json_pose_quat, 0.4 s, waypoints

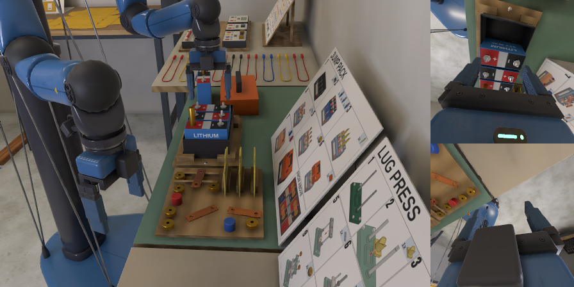R 511 -425 133, 0 0 -100, 0 -100 0, 94. L 455 61 135, 4 -8 -100, 94 34 1, 88. Base. Camera 904 -835 570, -38 77 -51, 91 42 -4
{"right": {"position": [0.511, -0.425, 0.133], "rotation": [0.000, -1.000, 0.000, 0.000], "gripper": 0.094}, "left": {"position": [0.455, 0.061, 0.135], "rotation": [0.039, 0.574, 0.818, -0.022], "gripper": 0.088}, "base": [0.000, 0.000, 0.000]}

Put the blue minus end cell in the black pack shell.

{"base": [-0.003, -0.018, 0.064]}
